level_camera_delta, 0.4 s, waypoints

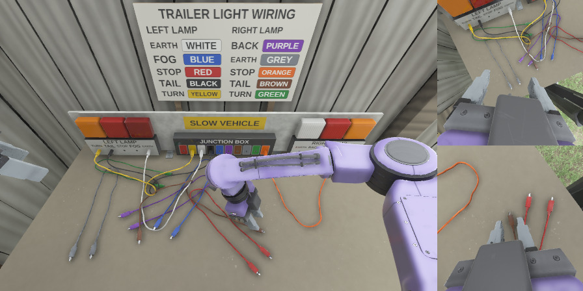R 107 555 229, 46 87 -20, -41 1 -91, 29. L -401 318 249, 20 93 32, 84 0 -55, 80. Base. Head 0 46. Camera 621, 0 72 69, 100 0 0

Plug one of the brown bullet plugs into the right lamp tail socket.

R506548495500499500500 L500500500 B500500500
